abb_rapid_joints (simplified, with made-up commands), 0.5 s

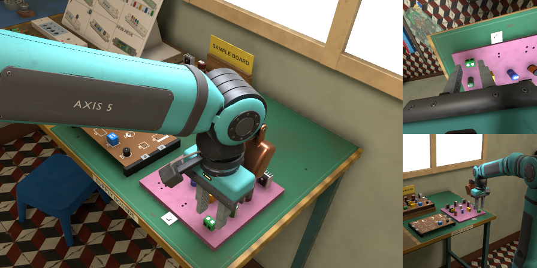R joints 16 -6 118 0 68 -18, 549 -137 37, 0 0 -100, -3 100 0, 34. Camera 219 -410 561, 56 53 -63, 73 -68 7
MoveAbsJ [15.7,-6.3,118.1,0.2,68.3,-17.7], v10, fine, tool0;
g_MoveTo 33.6;

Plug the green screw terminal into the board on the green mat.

MoveAbsJ [15.6,-5.5,119.7,0.2,66.0,-17.5], v50, fine, tool0;
